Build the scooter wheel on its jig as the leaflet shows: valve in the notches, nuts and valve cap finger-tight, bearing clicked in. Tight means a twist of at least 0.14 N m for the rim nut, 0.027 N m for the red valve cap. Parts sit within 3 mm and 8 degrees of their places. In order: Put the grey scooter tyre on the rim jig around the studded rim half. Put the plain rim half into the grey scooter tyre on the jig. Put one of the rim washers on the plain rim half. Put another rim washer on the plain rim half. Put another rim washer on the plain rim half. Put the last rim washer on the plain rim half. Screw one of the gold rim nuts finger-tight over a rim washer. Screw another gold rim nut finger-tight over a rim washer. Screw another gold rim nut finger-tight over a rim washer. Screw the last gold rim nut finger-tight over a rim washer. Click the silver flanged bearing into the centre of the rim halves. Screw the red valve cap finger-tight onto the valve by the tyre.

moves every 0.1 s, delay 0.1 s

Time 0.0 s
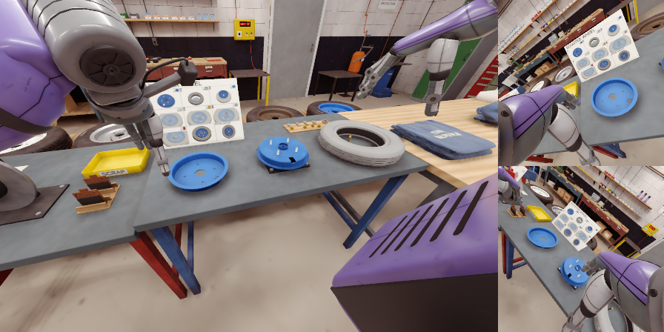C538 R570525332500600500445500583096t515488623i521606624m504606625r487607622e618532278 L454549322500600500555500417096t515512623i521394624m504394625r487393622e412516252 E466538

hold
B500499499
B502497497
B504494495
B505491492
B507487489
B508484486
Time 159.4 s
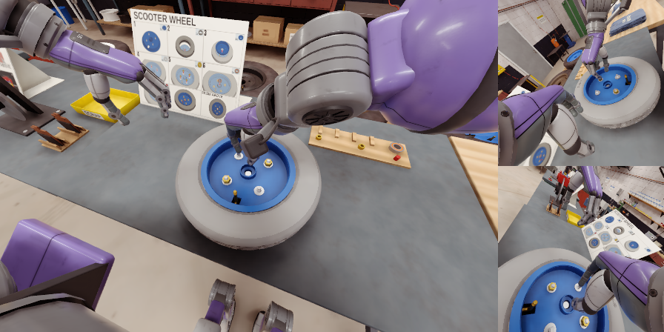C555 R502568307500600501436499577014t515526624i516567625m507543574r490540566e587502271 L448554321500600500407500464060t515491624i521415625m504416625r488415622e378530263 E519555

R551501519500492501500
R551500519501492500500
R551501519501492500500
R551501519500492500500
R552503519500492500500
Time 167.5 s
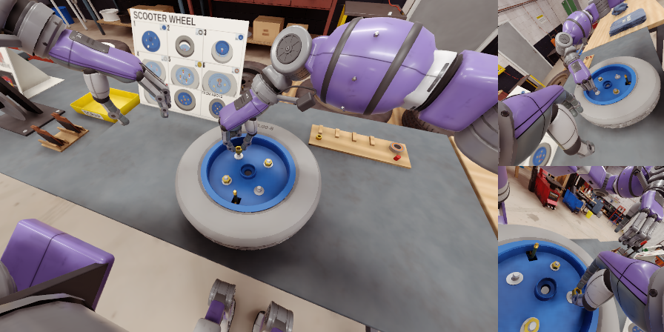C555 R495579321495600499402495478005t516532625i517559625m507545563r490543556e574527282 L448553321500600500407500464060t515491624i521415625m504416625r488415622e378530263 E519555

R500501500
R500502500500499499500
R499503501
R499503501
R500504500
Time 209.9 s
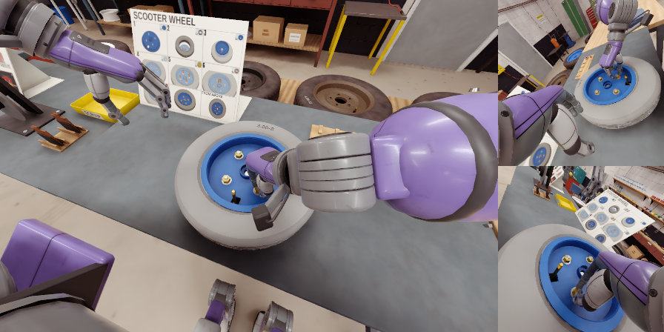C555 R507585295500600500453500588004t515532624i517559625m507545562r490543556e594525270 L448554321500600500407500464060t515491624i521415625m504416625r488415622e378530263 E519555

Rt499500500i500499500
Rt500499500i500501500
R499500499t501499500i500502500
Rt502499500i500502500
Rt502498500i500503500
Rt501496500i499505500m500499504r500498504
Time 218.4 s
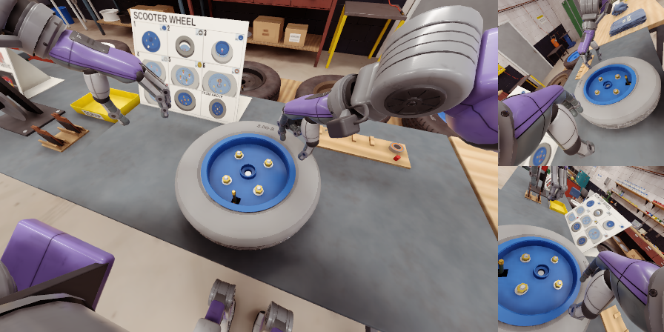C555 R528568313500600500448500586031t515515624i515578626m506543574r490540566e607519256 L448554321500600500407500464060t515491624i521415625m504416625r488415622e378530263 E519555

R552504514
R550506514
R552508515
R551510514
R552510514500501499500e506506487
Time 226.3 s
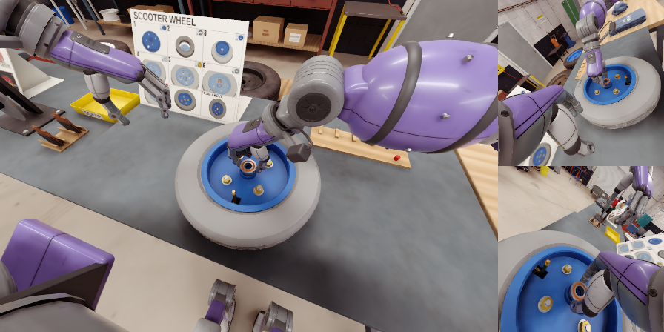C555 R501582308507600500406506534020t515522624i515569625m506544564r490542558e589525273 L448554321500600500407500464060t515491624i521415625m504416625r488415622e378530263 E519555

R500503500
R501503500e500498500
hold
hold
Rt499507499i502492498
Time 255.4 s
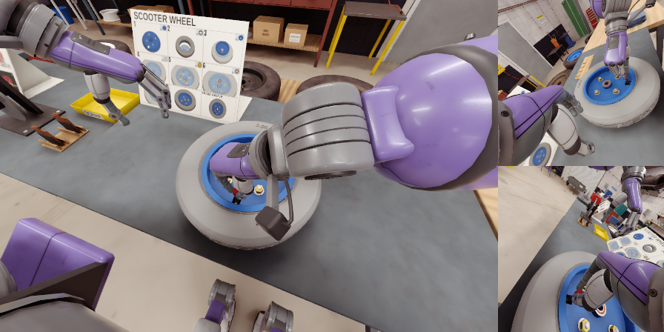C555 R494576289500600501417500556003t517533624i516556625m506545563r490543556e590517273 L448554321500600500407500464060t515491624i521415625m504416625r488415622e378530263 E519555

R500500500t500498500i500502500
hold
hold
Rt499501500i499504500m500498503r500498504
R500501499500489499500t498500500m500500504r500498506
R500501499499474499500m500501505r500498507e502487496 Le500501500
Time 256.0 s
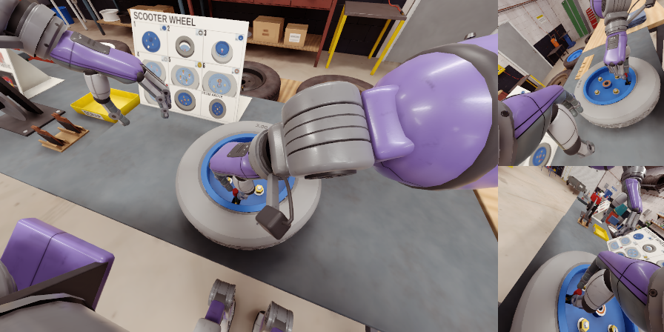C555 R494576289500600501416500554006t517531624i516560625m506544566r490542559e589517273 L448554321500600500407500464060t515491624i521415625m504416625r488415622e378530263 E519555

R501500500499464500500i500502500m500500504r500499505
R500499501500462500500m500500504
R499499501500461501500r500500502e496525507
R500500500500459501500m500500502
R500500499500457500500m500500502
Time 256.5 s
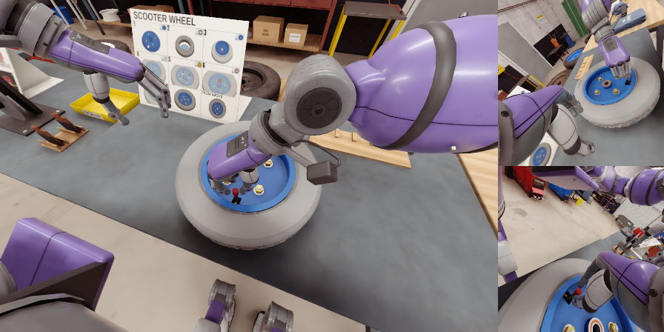C555 R494575289500600500401500490008t515531624i516563625m507544571r490540565e589519273 L448554321500600500407500464060t515491624i521415625m504416625r488415622e378530263 E519555

R500500499500469500500
R499500500500487500500m500500502
hold
Rm500499501
Ri500499500
Rt500504500i500496500
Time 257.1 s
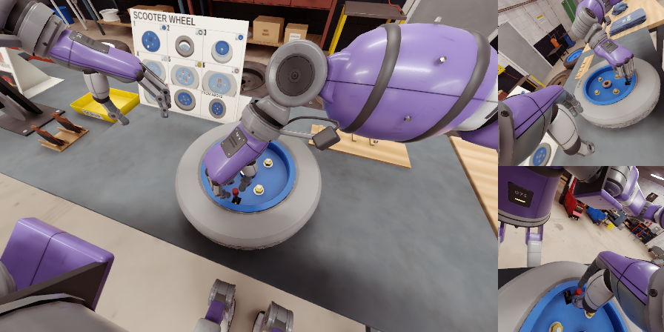C555 R494575289500600500411500455008t515531624i516563625m507544574r490540566e583526277 L448553321500600500407500464060t515491624i521415625m504416625r488415622e378530263 E519555

hold
Ri500496500
Rt500499500i501496500
Rt500498500i501496500
Ri500497500
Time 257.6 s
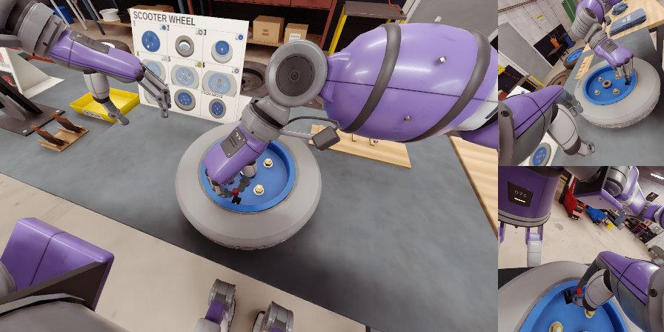C555 R494575289500600500411500455003t515532624i516558626m507543574r490540566e583526277 L448554321500600500407500464060t515491624i521415625m504416625r488415622e378530263 E519555

Rt500505499i500495498m500500499
Rt501512497i501490496m500500497r500500497
Rt502516495i503486494
Rm500500497r500500497
Ri502486495m500500497r500500497
Rm500500497
R501500500500505500500m500500497r500500497
R500500500500511500500m500500497r500501497
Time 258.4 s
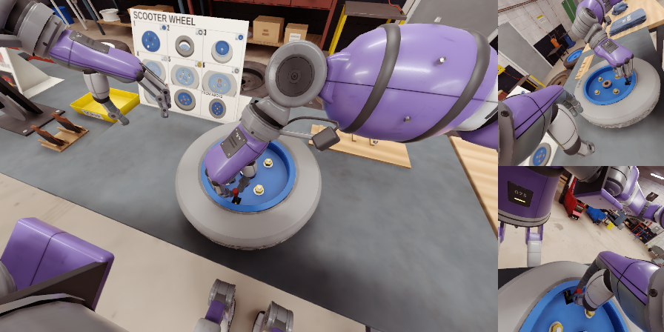C555 R494575289500600500411500455000t515534624i516556625m507543569r490541561e583526277 L448554321500600500407500464060t515491624i521415625m504416625r488415622e378530263 E519555

R500500500500513500500e508491495
R501500500500514500500m500500497r500501497
R500500500500514500500
R500500500500514500500
R500500500500514500500m500501498r500501499
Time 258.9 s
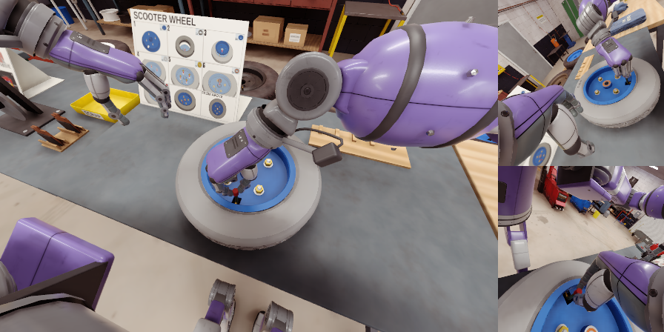C555 R494576289500600500403500477000t514535624i516556625m507544565r490542557e587523275 L448554321500600500407500464060t515491624i521415625m504416625r488415622e378530263 E519555

R500500500500513500500t503510497i502490496
R500500500500513500500t503505499i501495498m500501498r500501499
R500500500500514500500e504488496
R500500500500514501500m499500500r500500501
R500499500500514501500t504507498m500500501r500500501
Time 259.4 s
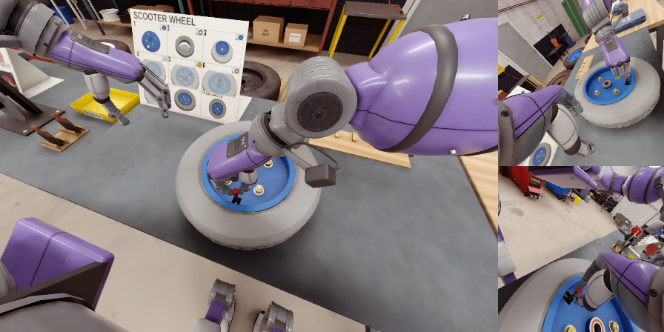C555 R494576289501600500400501503002t514534624i516556625m507545563r490543556e589518273 L448554321500600500407500464060t515491624i521415625m504416625r488415622e378530263 E519555

R500499500500514500500
R500500500501514500500e500489498
R500500500500514500500t504506499
R500499500500514500500
R500500500500514500500
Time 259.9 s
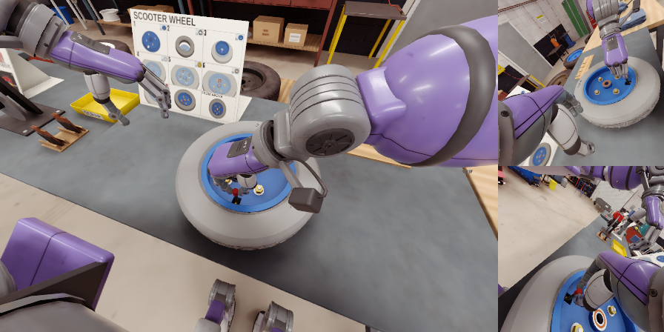C555 R494576289500600500404500529002t513534624i516556625m507545564r490543557e590513272 L448554321500600500407500464060t515491624i521415625m504416625r488415622e378530263 E519555

R500500500500513500500t505507498
R500500500500514500500
R500500500500514500500e498499502
R500500499500509500500
Rt506508498i500494498
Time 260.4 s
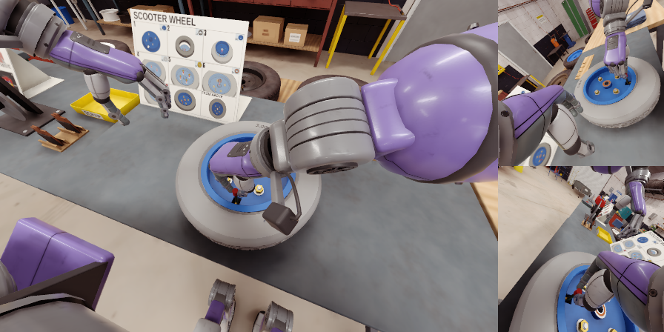C555 R494576289500600500415500553002t513534624i516556625m507545564r490543557e589513272 L448554321500600500407500464060t515491624i521415625m504416625r488415622e378530263 E519555

Rt506510497i501492497
R500500500500500500500t506508498i500494498m500500499
Rt506510497i501492497r500500499
Rt507512497i502490497
R499499499t507514496i502489496
Rt506515495i502487495
Rt506515495
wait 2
R499500499500504500500
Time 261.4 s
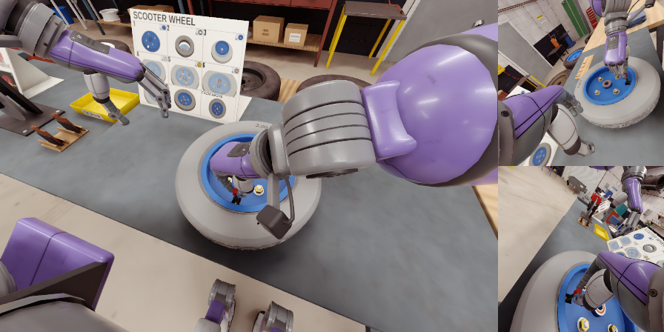C555 R494576289500600500417500555001t514535624i516556625m507545563r490543556e589513272 L448554321500600500407500464060t515491624i521415625m504416625r488415622e378530263 E519555

R499500499500509500500
R499499499500510500500
R499499499500510500500
R499500499500510500500
R499500499500511501500
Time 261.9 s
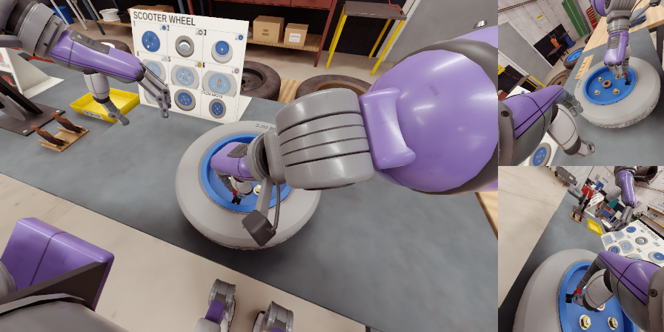C555 R495576289501600500425500566001t514535624i516556625m507545563r490543556e587513273 L448554321500600500407500464060t515491624i521415625m504416625r488415622e378530263 E519555

R499499499500511501500
R499499500500510500500e493496504
R499499500500510500500
R499499500500510500500t508515495i502488496
R500499500500506500500
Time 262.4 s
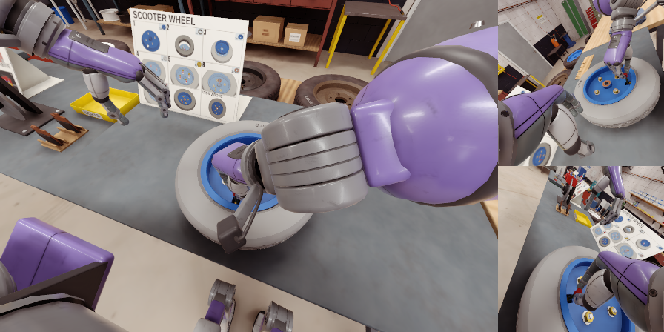C555 R494575289500600500439500579001t514535624i516556625m507545563r490543556e584513275 L448553320500600500407500464060t515491624i521415625m504416625r488415622e378530263 E519555

hold
hold
Rt505511496i501491496
Rt501504499i500497499
Rt500499500i500501500
Rt500499500i500501500
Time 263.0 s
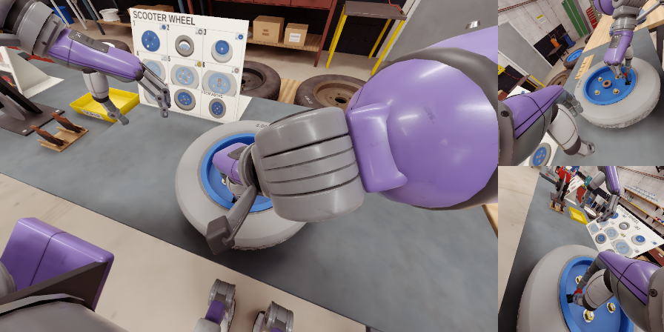C555 R494575289500600500443500582002t515534624i516557625m507545563r490543556e583513276 L448553320500600500407500464060t515491624i521415625m504416625r488415622e378530263 E519555

Rt501498500i500502500
Rt501498500i500502500
Rt501497500i500503500
Rt500499500i499504500m500500502r500499502
Rr500499505
Rm500499507r500499505
Ri500501500m499499504r500499506
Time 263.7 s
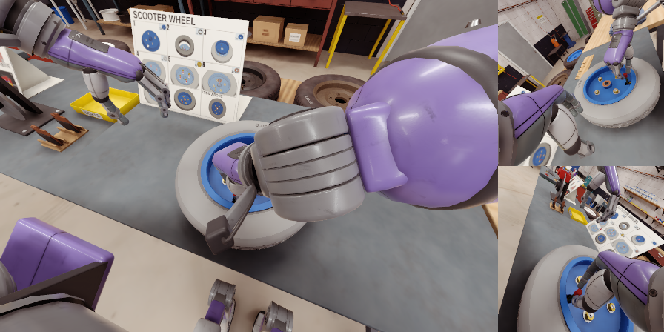C555 R494575289500600500443500582008t515530624i515562625m507545564r490542558e583513276 L448553320500600500407500464060t515491624i521415625m504416625r488415622e378530263 E519555

Rm499499507r500499505
R500500500500498500500m499500505r500499504
R499500500500489500500m500500505r500499503
R499501500500478500500
R500501500500473499500
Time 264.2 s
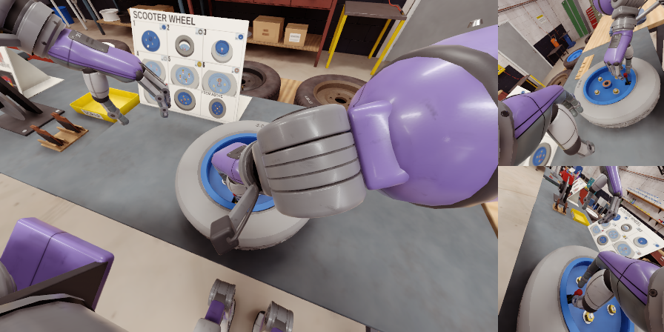C555 R494575289500600500438500578008t515530624i516563625m506543573r490540565e584513275 L448553320500600500407500464060t515491624i521415625m504416625r488415622e378530263 E519555

R501500500500472500500e510494491
R500500500500472500500
R499499501500474500500
R497500501500484500500
R495500502
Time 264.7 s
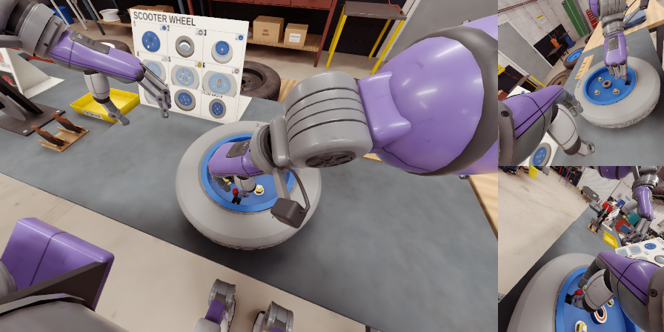C555 R494576289501600500408501538008t515530624i516563625m506543574r490540566e589511272 L448554321500600500407500464060t515491624i521415625m504416625r488415622e378530263 E519555

R495500502
R495500502
R496500501
R497500501t500506499
Rt501508499
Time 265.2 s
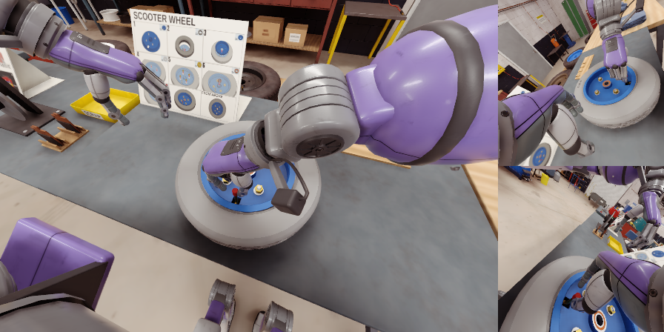C555 R492576290501600500406501533014t515525625i516563625m506543574r490540566e587511273 L448554321500600500407500464060t515491624i521415625m504416625r488415622e378530263 E519555

Rt501510498
Rt501511498
Rt501511498
Rt501512498
R497500501t501513498
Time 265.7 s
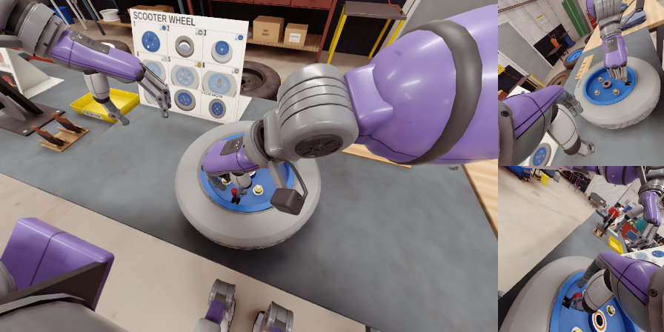C555 R492576290501600500406501533012t515526625i516563625m506543574r490540566e587511273 L448554321500600500407500464060t515491624i521415625m504416625r488415622e378530263 E519555

R496500501
Rt500512497
R499500501t500514496
R504500499
R508500497t501514496
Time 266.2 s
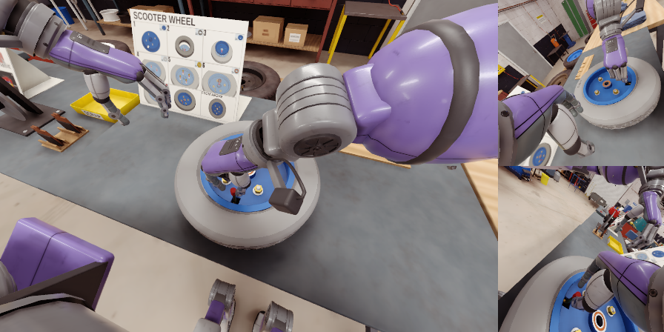C555 R492576290501600500406501533010t515528625i516563625m506543574r490540566e587511274 L448554321500600500407500464060t515491624i521415625m504416625r488415622e378530263 E519555

R506500498t501512497e507496495
hold
Rt500505499
Rt500503499
Rt499500500i500498500
Rt500497501i500496500
R498500500t500496501i500496500
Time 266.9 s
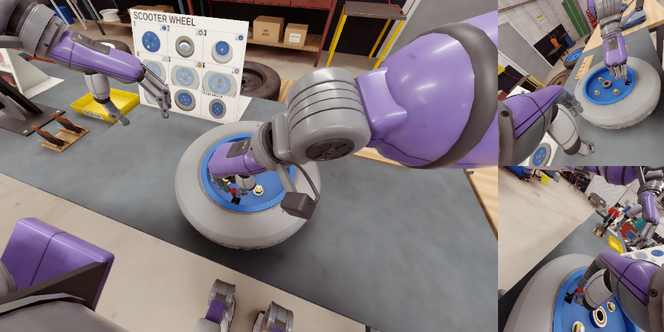C555 R494576289500600501406500533002t515536623i516563625m506543574r490540566e589511272 L448554321500600500407500464060t515491624i521415625m504416625r488415622e378530263 E519555

Ri500496500
Ri500495500
hold
R500500500500501500500t500502499i500498499
R500500500500506500500t500508498i501493497m500500499r500501498
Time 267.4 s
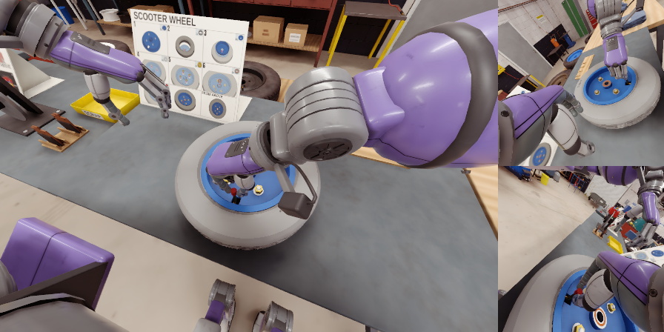C555 R494576289501600501406500533003t515532624i516558626m506543574r490540566e589511272 L448554321500600500407500464060t515491624i521415625m504416625r488415622e378530263 E519555

R500500500500510500500t501511497i502490496m500500497r500500497
R500500500500512501500t501508498i501492497
R500500500500513501500m500500497r500500497
R500500500500513500500t502508498m500500497r500500497
R500500500500513500500m500500497
